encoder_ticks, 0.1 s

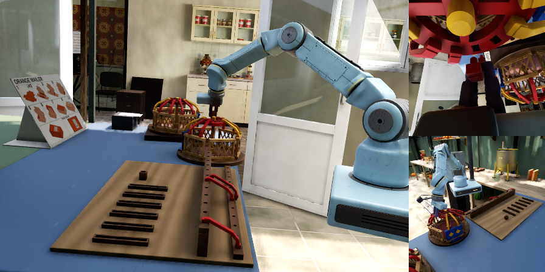R joints 31 54 16 68 -53 57 -130, 684 -314 168, 16 -34 -93, 90 43 0, 9. Torso joints 574. Base. Camera 188 1093 393, 35 -91 -21, -93 -37 7
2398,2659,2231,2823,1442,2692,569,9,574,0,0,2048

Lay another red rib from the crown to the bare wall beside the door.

2398,2664,2231,2818,1442,2693,566,0,574,0,0,2048
